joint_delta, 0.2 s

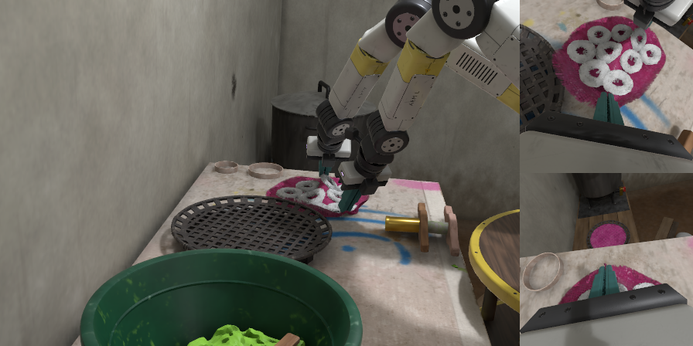R joints 1 55 -38 97 126 -17 114, 593 -567 31, 8 -65 -76, -99 -12 0, 2. L joints -33 51 10 107 57 -4 99, 527 -305 42, 27 -46 -84, -86 -50 0, 2. Camera 534 1082 600, 13 -93 -33, -99 -16 4

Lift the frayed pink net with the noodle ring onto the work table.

R520508493493491518497498 L484522507485507483505503
